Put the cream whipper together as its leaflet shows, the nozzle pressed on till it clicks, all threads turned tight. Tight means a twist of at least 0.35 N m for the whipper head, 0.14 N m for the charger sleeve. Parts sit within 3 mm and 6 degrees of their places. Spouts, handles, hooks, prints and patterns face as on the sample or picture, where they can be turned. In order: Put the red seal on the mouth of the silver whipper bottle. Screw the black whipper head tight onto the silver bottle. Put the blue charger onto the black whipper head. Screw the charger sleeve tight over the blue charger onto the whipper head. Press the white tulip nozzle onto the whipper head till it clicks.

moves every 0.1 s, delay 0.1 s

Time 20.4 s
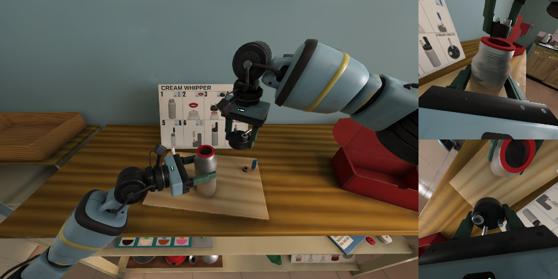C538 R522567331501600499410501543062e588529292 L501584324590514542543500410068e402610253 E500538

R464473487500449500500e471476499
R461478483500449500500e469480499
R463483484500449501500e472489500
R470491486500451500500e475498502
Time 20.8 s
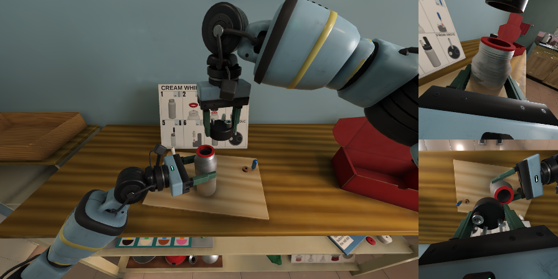C538 R506555325501600500406501467062e576518292 L501584323590514542543500410068e402610253 E500538

R479498490500456500500e483502502
R486502494500464501500
R494505497500474501500
R498506499500483500500
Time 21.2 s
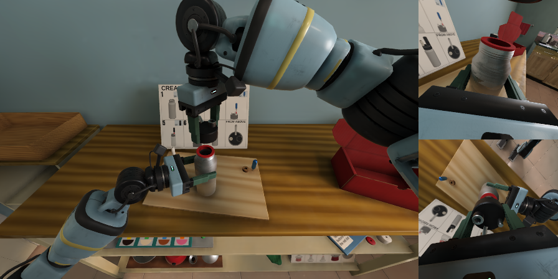C538 R497555321500600500442500418062e568519293 L501584324590514542543500409068e402610253 E500538

R500504500500492500500
R500501500500497500500
hold
hold
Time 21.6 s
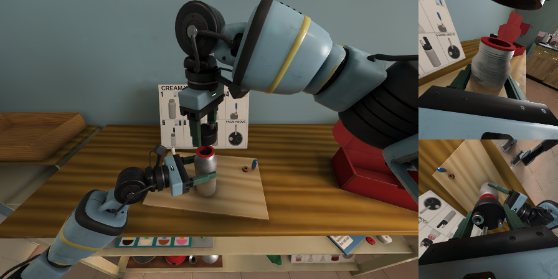C538 R497556321500600500452500412062e567520293 L501584324590514542543500409068e402610253 E500538

R500505500
R500510500501501500500
R501516501
R501520501
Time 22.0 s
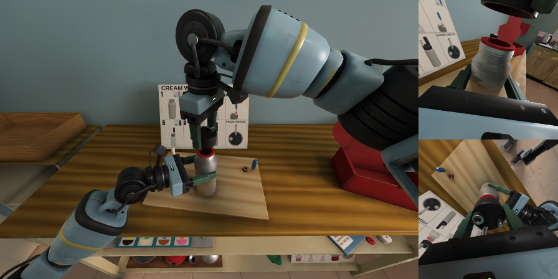C538 R497559321500600500452501412062e568521294 L501584324590514542543500409068e402610253 E500538

R501521500
R500519500
R500514500
R500510500
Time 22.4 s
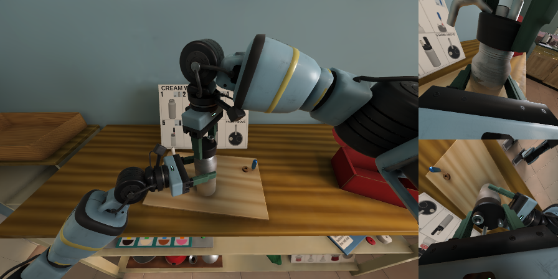C538 R497568321500600500452500412062e570526295 L501584324590514542543500409068e402610253 E500538

R500507500
R500504500
R500502501
hold
hold
